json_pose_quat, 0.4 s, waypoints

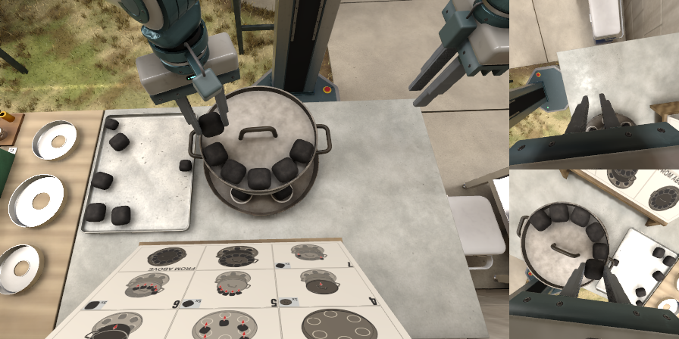R 574 -298 1021, 1 -1 -100, 32 -95 1, 43. L 527 115 1025, 0 0 -100, 100 -1 0, 27. Camera 824 -205 1426, -34 -2 -94, 2 100 -3
{"right": {"position": [0.574, -0.298, 1.021], "rotation": [0.004, 0.986, 0.164, 0.002], "gripper": 0.043}, "left": {"position": [0.527, 0.115, 1.025], "rotation": [0.000, 0.710, 0.704, 0.001], "gripper": 0.027}}

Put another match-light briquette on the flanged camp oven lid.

{"right": {"position": [0.529, -0.141, 1.013], "rotation": [0.000, 0.974, 0.225, 0.001], "gripper": 0.040}, "left": {"position": [0.527, 0.115, 1.026], "rotation": [0.001, 0.710, 0.704, 0.001]}}
